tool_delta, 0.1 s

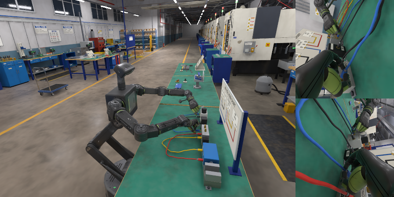R 334 713 1109, 57 82 -4, 29 -16 95, 0, tips 18 36 106, 19 54 107, 7 46 62, -10 43 56, -22 42 51. L 412 705 1367, 49 82 -29, 28 17 94, 4, tips 19 -33 106, 18 -58 107, 7 -45 63, -10 -43 56, -22 -42 51. Base. Camera 743, -2 36 93, 100 5 0

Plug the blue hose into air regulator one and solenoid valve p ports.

R495501494500497502500t501513493i502489494m500500500r500500500l501500500 L499501499500498501496t499493496i502508495m500500500r500500500l501501501 B500500500
